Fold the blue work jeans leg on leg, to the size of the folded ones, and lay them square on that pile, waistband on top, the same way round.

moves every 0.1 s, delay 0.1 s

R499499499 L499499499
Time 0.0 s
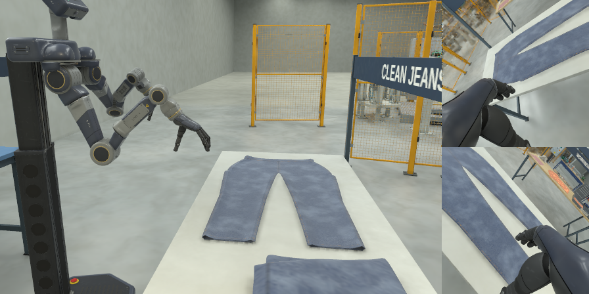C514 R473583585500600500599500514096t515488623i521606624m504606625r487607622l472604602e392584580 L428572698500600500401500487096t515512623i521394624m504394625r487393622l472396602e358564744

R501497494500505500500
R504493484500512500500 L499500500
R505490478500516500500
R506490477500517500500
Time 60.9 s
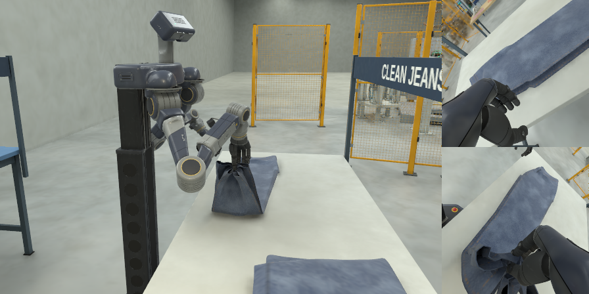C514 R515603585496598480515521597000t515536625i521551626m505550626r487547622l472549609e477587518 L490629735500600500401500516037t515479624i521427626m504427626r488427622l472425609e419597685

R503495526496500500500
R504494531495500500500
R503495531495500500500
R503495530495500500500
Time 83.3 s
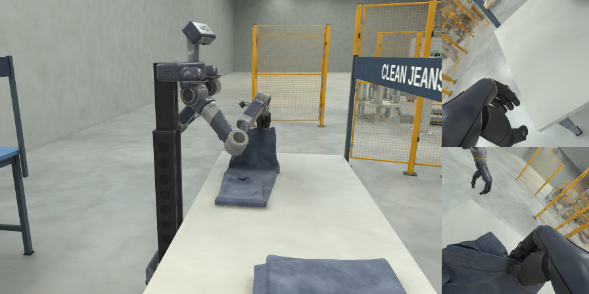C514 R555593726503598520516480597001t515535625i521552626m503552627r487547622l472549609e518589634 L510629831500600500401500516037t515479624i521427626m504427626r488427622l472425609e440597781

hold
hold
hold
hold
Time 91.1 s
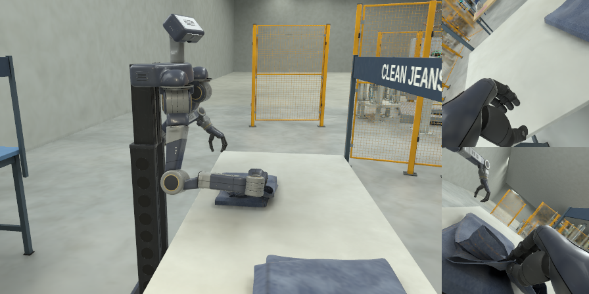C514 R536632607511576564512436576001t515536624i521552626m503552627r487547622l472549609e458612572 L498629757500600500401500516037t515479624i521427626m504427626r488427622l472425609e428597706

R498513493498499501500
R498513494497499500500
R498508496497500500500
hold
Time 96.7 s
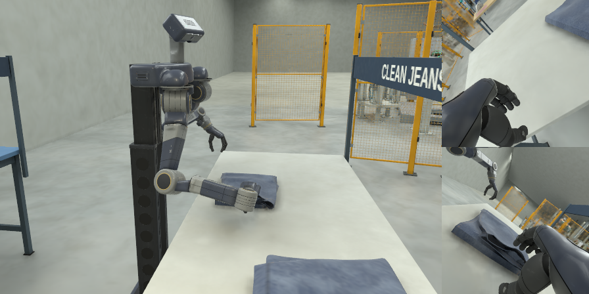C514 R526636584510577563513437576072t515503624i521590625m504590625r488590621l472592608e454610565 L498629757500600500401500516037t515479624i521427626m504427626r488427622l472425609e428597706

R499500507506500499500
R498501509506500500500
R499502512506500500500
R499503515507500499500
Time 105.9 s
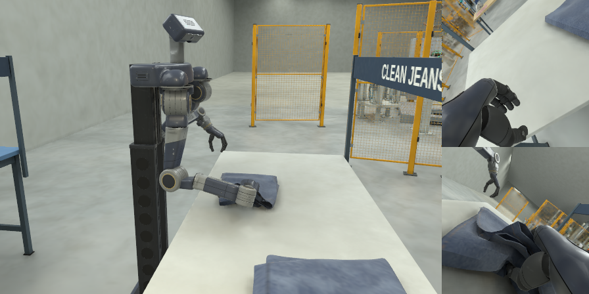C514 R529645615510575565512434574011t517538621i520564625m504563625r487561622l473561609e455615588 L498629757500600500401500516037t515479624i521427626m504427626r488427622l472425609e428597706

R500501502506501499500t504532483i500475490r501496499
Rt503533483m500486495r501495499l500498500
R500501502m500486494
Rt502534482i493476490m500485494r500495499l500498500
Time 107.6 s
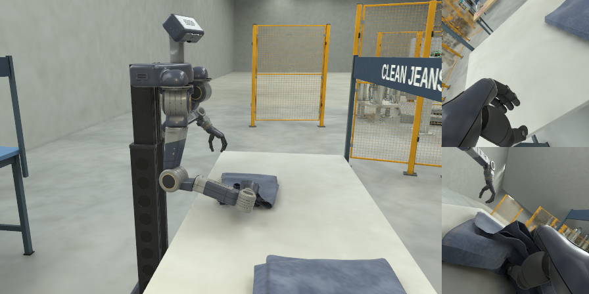C514 R529644616511572568511431572009t518538622i517563626m502561626r487556622l473556609e455615588 L498629757500600500401500516037t515479624i521427626m504427626r488427622l472425609e428597706

R501484502495501502500
R501480502494501502500
R500478502493500501500m502486494
R500479503493500501500i503472489
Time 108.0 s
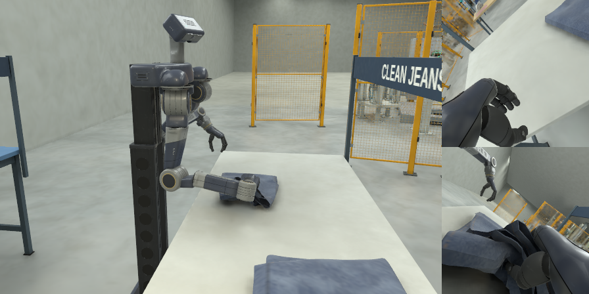C514 R529637617509579561512438578009t518538622i517563626m503560626r487555621l473555609e455615591 L498629757500600500401500516037t515479624i521427626m504427626r488427622l472425609e428597706

R501481504494501501500
R501482504494501501500t502537479m502486493
R500482505493501501500t502538479i502472488l500499500
R500482505493500501500
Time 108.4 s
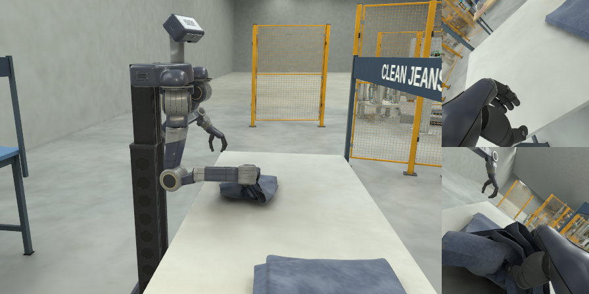C514 R529629618508585552514447584009t519537623i518562626m504559626r487554621l473555609e455615590 L498629757500600500401500516037t515479624i521427626m504427626r488427622l472425609e428597706

R500482504493500501500i501472488m501485493
R500482503493500501500t502539478
R500483503494500501500
R500490502t502540477l500499500
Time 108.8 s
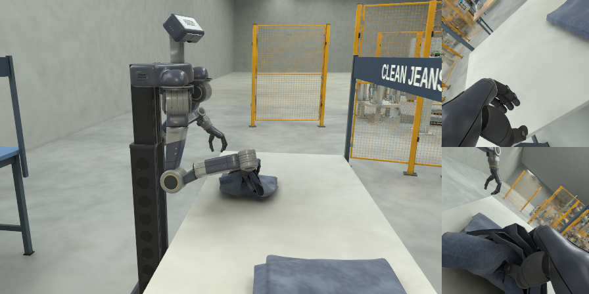C514 R530622620506590543514457589009t520536623i521561626m504559626r487553621l473554609e456614582 L498629757500600500401500516037t515479624i521427626m504427626r488427622l472425609e428597706

R500496501
R499498500i498472487
hold
hold
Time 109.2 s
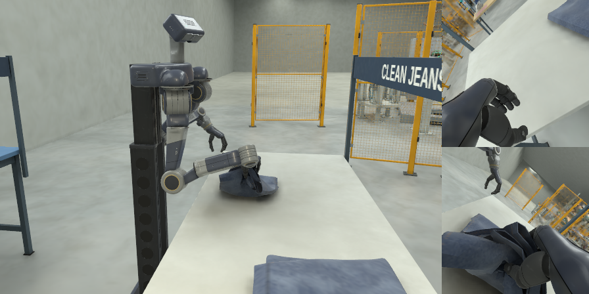C514 R530621620506590543514457589009t520536623i521561626m504558626r487553621l473553609e457614581 L498629757500600500401500516037t515479624i521427626m504427626r488427622l472425609e428597706

hold
hold
hold
R499499499499500500500
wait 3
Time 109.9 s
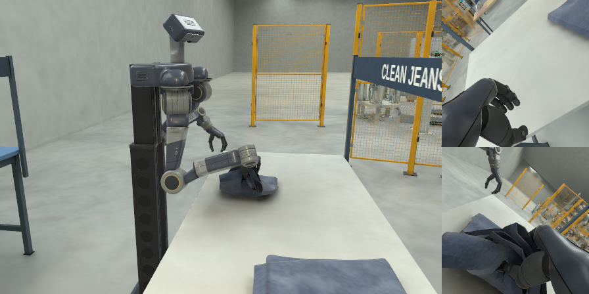C514 R530621620506591542514458589009t520536623i521561626m504558626r487553621l473553609e457614581 L498629757500600500401500516037t515479624i521427626m504427626r488427622l472425609e428597706

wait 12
R500485505498500500500e505497481
R501471510495501501500
R501467511494501501500
R501466512494500500500t501541477
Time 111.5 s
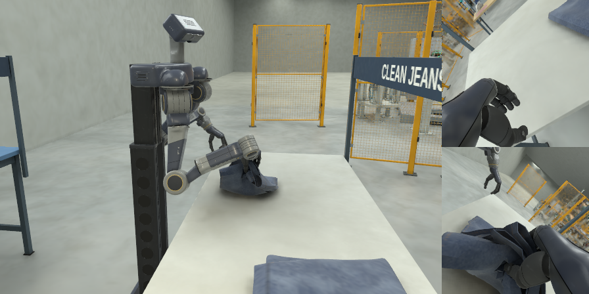C514 R530612624505593536515463592009t520536623i521561626m504558626r488553620l473553609e462612570 L498629757500600500401500516037t515479624i521427626m504427626r488427622l472425609e428597706

R502466512494500500500
R501466512495500501500i498472488
R501465510497500501500
R502465509497501500500m501485493
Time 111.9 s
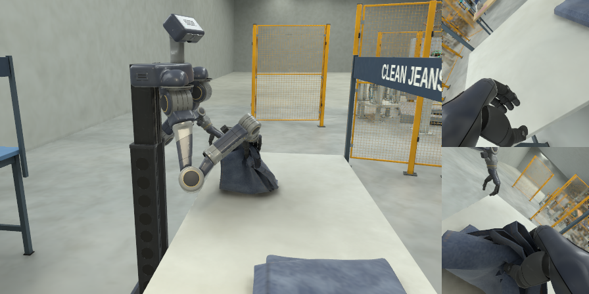C514 R532597629504596528515471595009t520536624i521561626m503558626r488553620l473553609e478604557 L498629757500600500401500516037t515479624i521427626m504427626r488427622l472425609e428597706

R502465508497501500500i498471487l500499500
R502465508497500500500t501542476
R502465506498501501500m502485493e535472488
R502466503498502501500
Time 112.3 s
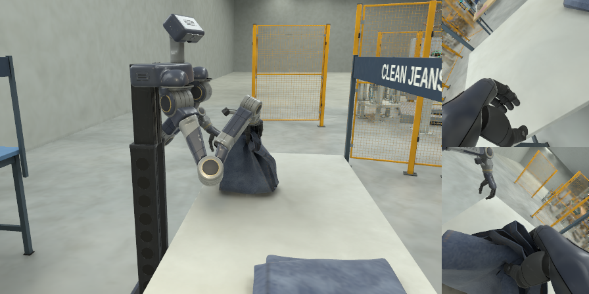C514 R533582632504597524516476596009t520535624i521560627m503558626r488552620l473552609e495592552 L498629757500600500401500516037t515479624i521427626m504427626r488427622l472425609e428597706

R503466498498504500500
R504466495498505500500
R505468493498506501500
R505472492499508501500t502543476
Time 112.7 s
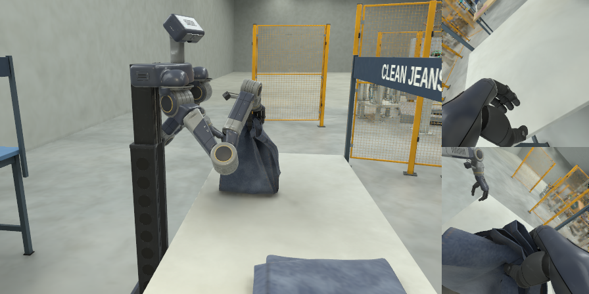C514 R535569630505598520523479595009t520535624i521560627m503558626r488552620l473552609e506580549 L498629757500600500401500516037t515479624i521427626m504427626r488427622l472425609e428597706

R505479491500510500500
R505485489500511500500
R505487489500512500500i498471487l499499500
R505487489500512500500
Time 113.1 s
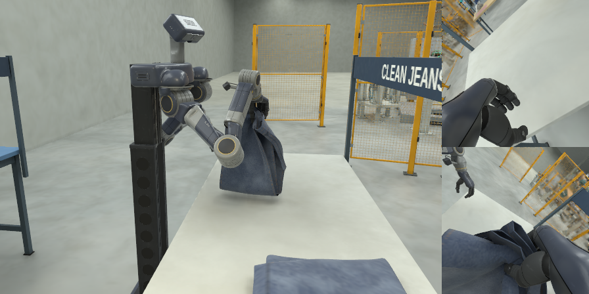C514 R538562626508598519538480590009t519535624i521560627m503558626r488553620l473552609e507575546 L498629757500600500401500516037t515479624i521427626m504427626r488427622l472425609e428597706

R505488490500512500500m502484493l500499500e499490490
R505488490500512500500e499489490
R505487490500512500500m501484492
R505487489500512500500i498471486
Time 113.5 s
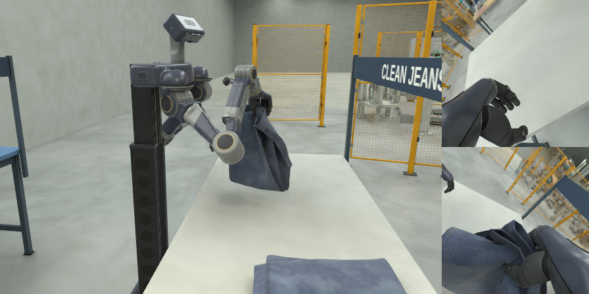C514 R541557621511598517554480582009t519535624i521560627m506558627r488553620l473551609e507570542 L498629757500600500401500516037t515479624i521427626m504427626r488427622l472425609e428597706

R505489489500512500500t502544475
R504492489500511499500
R504494489500511499500
R504496489500512500500
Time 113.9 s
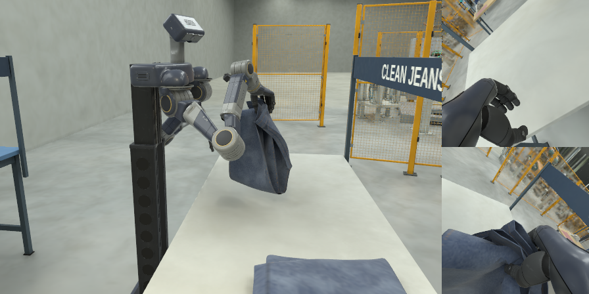C514 R544554616515598515567479571009t519535624i522560627m505558627r488553620l473551609e506567540 L498629757500600500401500516037t515479624i521427626m504427626r488427622l472425609e428597706

R504496489500512499500
R504496489500512499500
R503496489500512500500
R503497490500512500500
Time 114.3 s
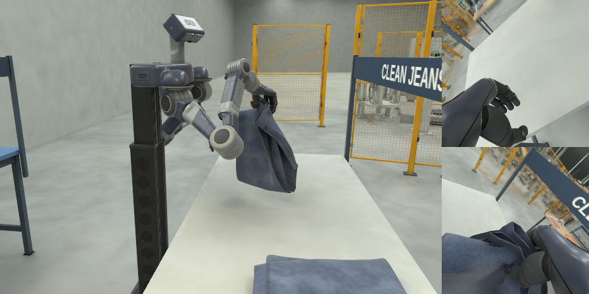C514 R546553611518598512579479557009t518535624i522560627m505558627r487553620l473551609e505566538 L498629757500600500401500516037t515479624i521427626m504427626r488427622l472425609e428597706

R504497490501512499500
R504496489501512499500
R504496488500512499500
R504496489500512499500
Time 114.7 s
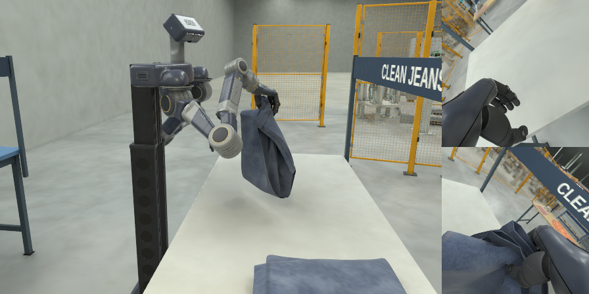C514 R549553606521597509588477542009t517535624i522560627m505559627r487553621l473551609e504564537 L498629757500600500401500516037t515479624i521427626m504427626r488427622l472425609e428597706

R504496490500512499500e499492494
R503496490500512499500
R503496489500512499500
R504496489501512499500e496488492
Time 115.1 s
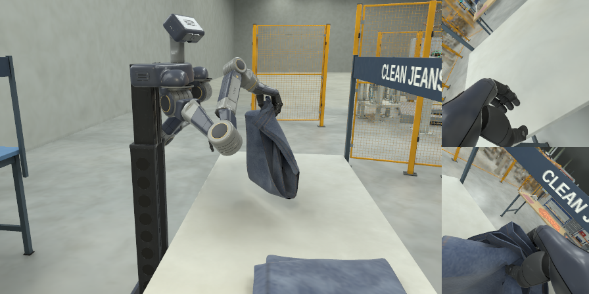C514 R551552601523597505594476525010t517535624i523560627m505559627r487554621l473551609e504561535 L498629757500600500401500516037t515479624i521427626m504427626r488427622l472425609e428597706

R504496489500512500500e494482488
R502497488500512500500e495484490
R502497488500512499500e494485490
R502497489500512499500e494482490
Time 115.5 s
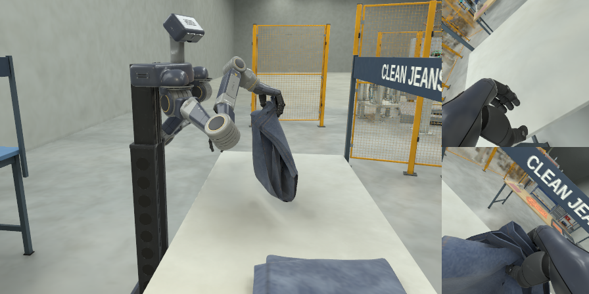C514 R553552596525597501597475508010t516535624i523559627m505559627r487554621l473551609e501554531 L498629757500600500401500516037t515479624i521427626m504427626r488427622l472425609e428597706

R502497489500512499500e496484493
R502498488500512499500e494481493
R503497488500512499500e494478494
R502497489500511499500e497483497
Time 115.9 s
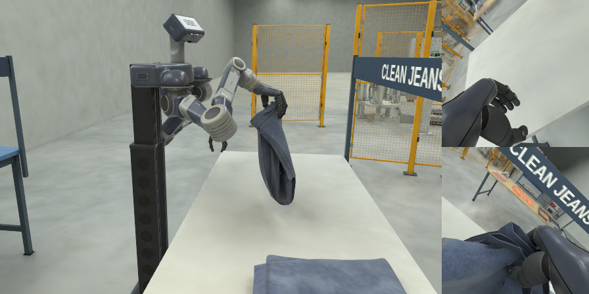C514 R555552591526597497596474490010t516535624i523559627m505559627r487554621l473551609e498546528 L498629757500600500401500516037t515479624i521427626m504427626r488427622l472425609e428597706

R500498494500507499500
R499498498
R499497501500500500500
hold
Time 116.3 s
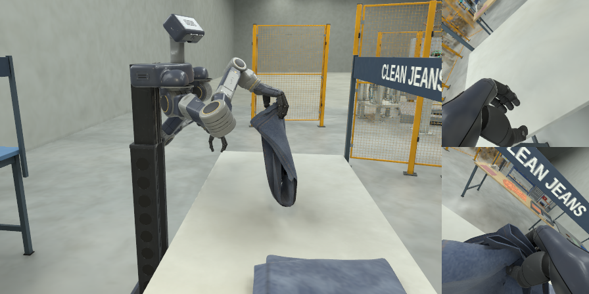C514 R556552589526597495595474484010t515535624i523559627m505559627r487554621l473551609e498544527 L498629757500600500401500516037t515479624i521427626m504427626r488427622l472425609e428597706

hold
hold
hold
hold
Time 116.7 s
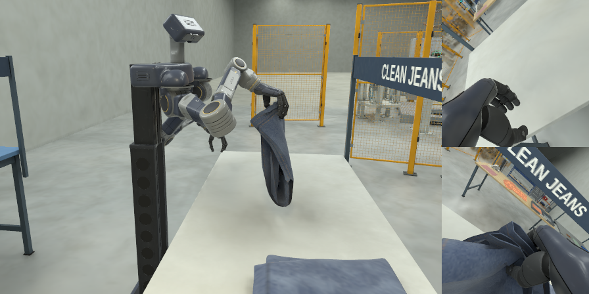C514 R556552589526597496595474485010t515535624i523559627m505559627r487554621l473551609e498544527 L498629757500600500401500516037t515479624i521427626m504427626r488427622l472425609e428597706

hold
hold
hold
hold
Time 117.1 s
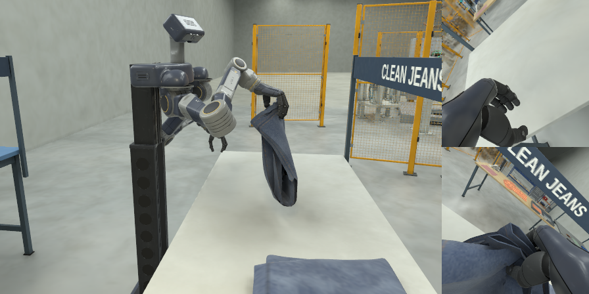C514 R556552589526597495595474485010t515535624i523559627m505559627r487554621l473551609e498544527 L498629757500600500401500516037t515479624i521427626m504427626r488427622l472425609e428597706

hold
hold
hold
hold
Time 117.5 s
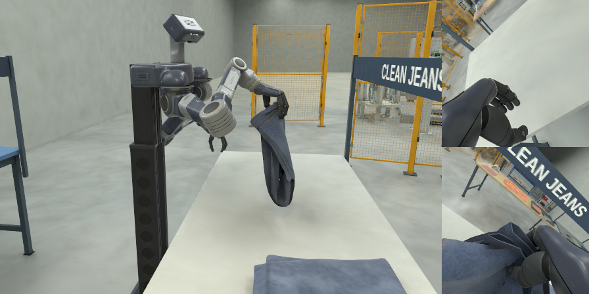C514 R556552589526597495595474485010t515535624i523559627m505559627r487554621l473551609e498544527 L498629757500600500401500516037t515479624i521427626m504427626r488427622l472425609e428597706

hold
hold
hold
hold
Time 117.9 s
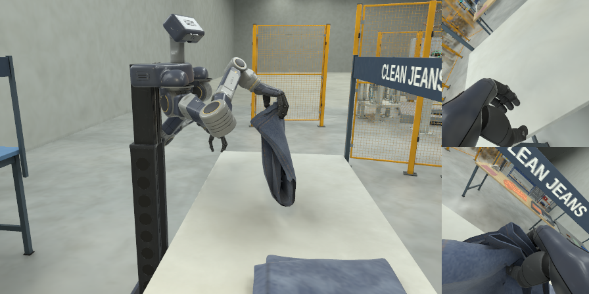C514 R556552589526597495595474485010t515535624i523559627m505559627r487554621l473551609e498544527 L498629757500600500401500516037t515479624i521427626m504427626r488427622l472425609e428597706

hold
hold
hold
hold
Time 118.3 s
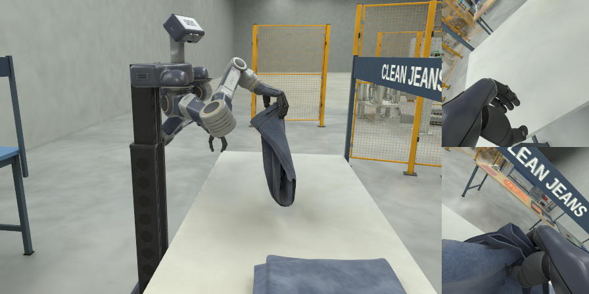C514 R556552589526597495595474485010t515535624i523559627m505559627r487554621l473551609e498544527 L498629757500600500401500516037t515479624i521427626m504427626r488427622l472425609e428597706

hold
hold
hold
hold
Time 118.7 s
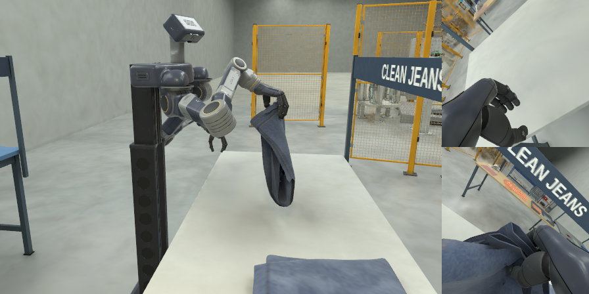C514 R556552589526597495595474485010t515535624i523559627m505559627r487554621l473551609e498544527 L498629757500600500401500516037t515479624i521427626m504427626r488427622l472425609e428597706

hold
hold
hold
hold
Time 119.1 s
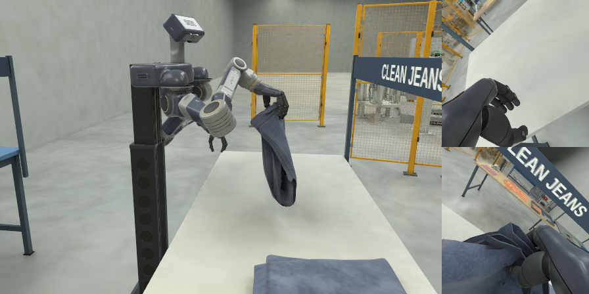C514 R556552589526597495595474485010t515535624i523559627m505559627r487554621l473551609e498544527 L498629757500600500401500516037t515479624i521427626m504427626r488427622l472425609e428597706

hold
hold
hold
hold
B500498500
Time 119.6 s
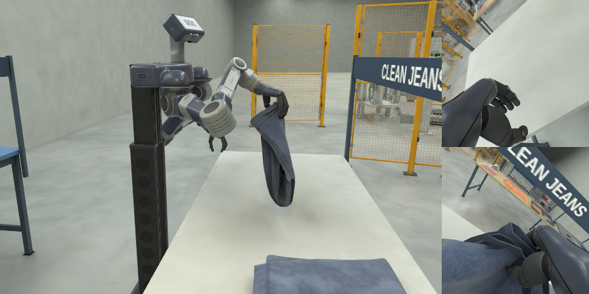C514 R556552589526597495595474485010t515535624i523559627m505559627r487554621l473551609e498544527 L498629757500600500401500516037t515479624i521427626m504427626r488427622l472425609e428597706

B500492500
B499482500
B499472500
B499463499
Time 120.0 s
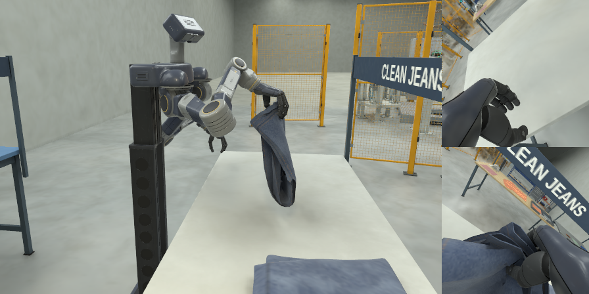C514 R555552585525597495595474485010t515535624i523559627m505559627r487554621l473551609e496544520 L497630753500600499401500516037t515479624i521427626m504427626r488427622l472425609e427597699

B499455499
B498448500
B498442500
R498497500 B498438499
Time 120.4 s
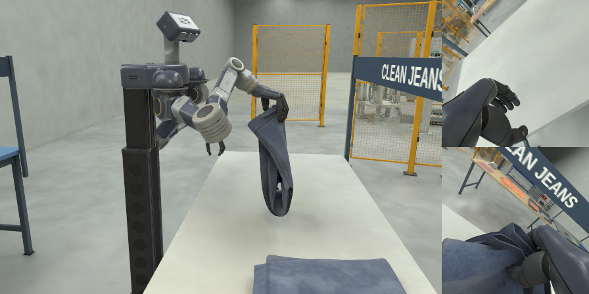C514 R551552563526597495595474484010t515535624i523559627m505559627r487554621l473551609e492544498 L493629731500600500401500516037t515479624i521427626m504427626r488427622l472425609e422597677

B498436499
B497436499
B497436500
B498437500
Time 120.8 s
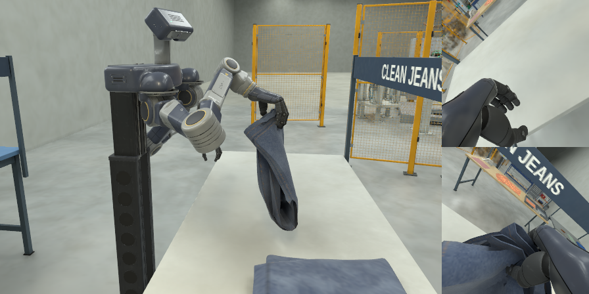C514 R545552534526597495595474484010t515535624i523559627m505559627r487554621l473551609e486544470 L488629703500600500401500516037t515479624i521427626m504427626r488427622l472425609e417597649

B498441499
B498447499
B499453500
B499460500
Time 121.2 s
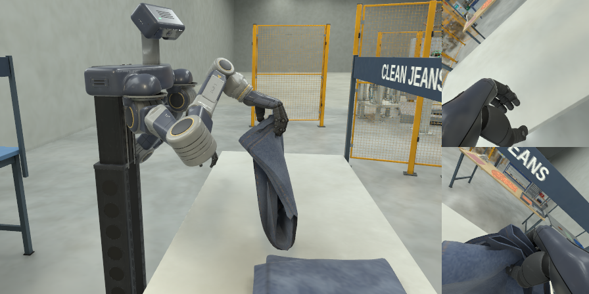C514 R540552508526597496595474484010t515535624i523559627m505559627r487554621l473551609e481544446 L483629677500600500401500516037t515479624i521427626m504427626r488427622l472425609e412597625

B499469500
B499478500
B500488500
hold
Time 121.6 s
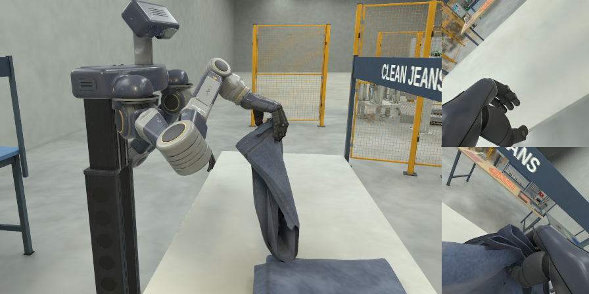C514 R537552496526597496595474484010t515535624i523559627m505559627r487554621l473551609e479544436 L481629665500600500401500516037t515479624i521427626m504427626r488427622l472425609e410597615

hold
hold
hold
hold
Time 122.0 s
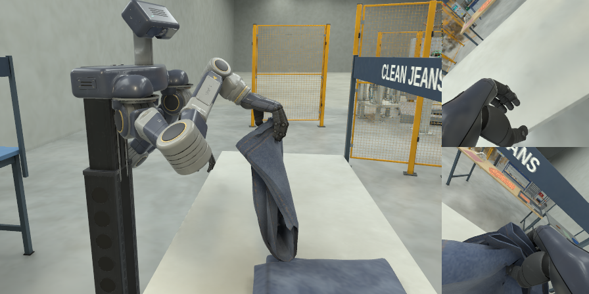C514 R538552498526597495595474484010t515535624i523559627m505559627r487554621l473551609e479544436 L481630666500600500401500516037t515479624i521427626m504427626r488427622l472425609e410597615

hold
hold
R507496494500501499500
R516495488500502499500
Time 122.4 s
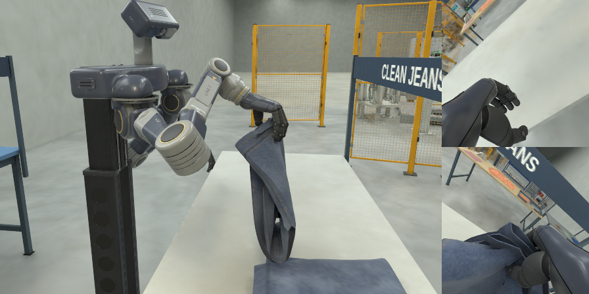C514 R538552496526597495595474484010t515535624i523559627m505559627r487554621l473551609e479545436 L481629665500600500401500516037t515479624i521427626m504427626r488427622l472425609e410597615

R519495484500502499500
R519496483500502498500
R518496483500502498500
R518495484500502498500e496499498
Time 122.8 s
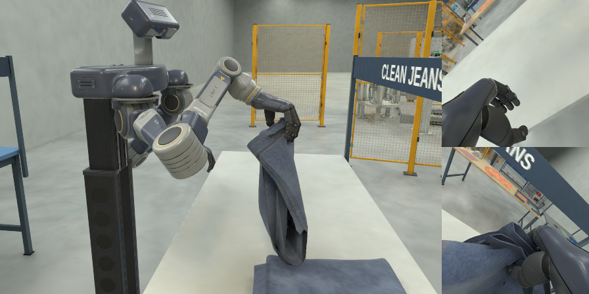C514 R547551489527596494594472481010t515535624i523559627m505559627r487554621l473551609e477547435 L481629665500600500401500516037t515479624i521427626m504427626r488427622l472425609e410597615

R518494485499502498500
R518494485499502498500
R518495485500502498500
R518495484500502498500
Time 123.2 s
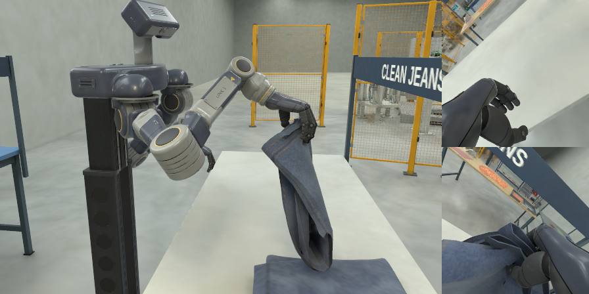C514 R556550482529596493593471479010t515535624i523559627m505559627r487554621l473551609e476547435 L481629665500600500401500516037t515479624i521427626m504427626r488427622l472425609e410597615

R518495484500503498500
R518495485
R518494485500502498500e503498501
R518494485500502498500e503497501
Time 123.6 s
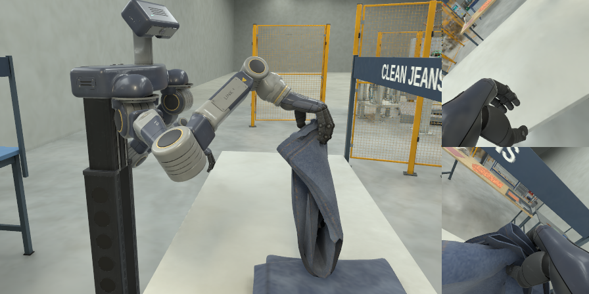C514 R565549474530595492592469476010t515535624i523559627m505559627r487554621l473551609e477547435 L481629665500600500401500516037t515479624i521427626m504427626r488427622l472425609e410597615

R518494485500502498500e504497502
R518494485500502498500e505497503
R518495484499502498500e505498503
R518495485499502498500e504498502
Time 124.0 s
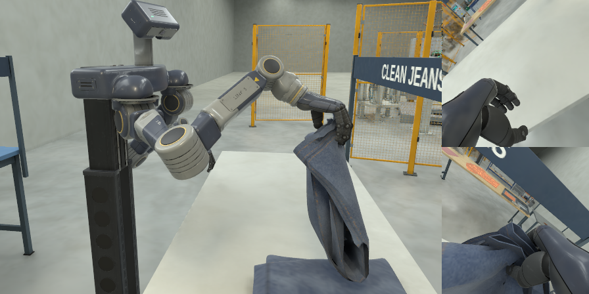C514 R574547467531595491591468474010t515535624i523559627m505559627r487554621l473551609e479546436 L481629665500600500401500516037t515479624i521427626m504427626r488427622l472425609e410597615

R520496487500502497500e507497504
R521497489500502497500
R521498490499502498500
R521499491499502498500m500482491
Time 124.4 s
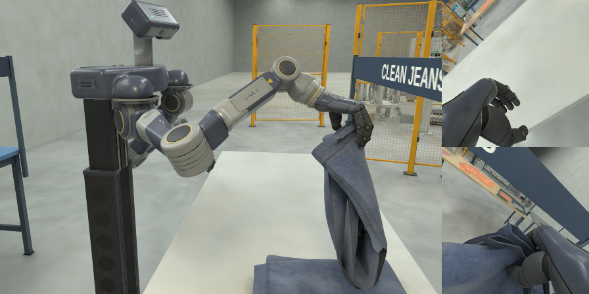C514 R584547461533594490589465472010t515535624i523559627m505559627r487554621l473551609e483545438 L481629665500600500401500516037t515479624i521427626m504427626r488427622l472425609e410597615

R522498491499502497500
R522499491
R521498491500502498500e510496508
R521498491499502497500e510495508
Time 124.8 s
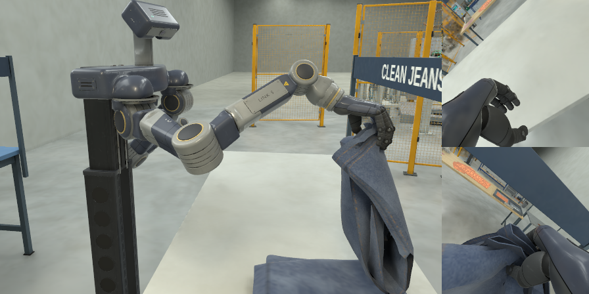C514 R594548456535593488588463470010t515535624i523559627m506559627r487555621l473551609e488544442 L481629665500600500401500516037t515479624i521427626m504427626r488427622l472425609e410597615

R521498491499502497500e510497509
R522498491e511497511
R522498490499501497500e513497512
R521498491499502497500e514495513
